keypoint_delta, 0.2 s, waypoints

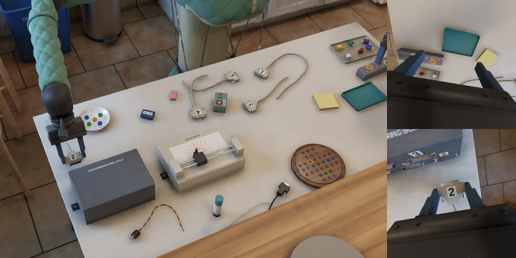R -318 1232 940, 14 94 -31, -90 -1 -44, 54. L 751 1082 1313, 0 100 0, -89 0 -46, 110. Camera 1283, 4 75 66, 100 -5 0

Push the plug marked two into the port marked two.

R503508496491501496509501504 L500500500500500500500500501
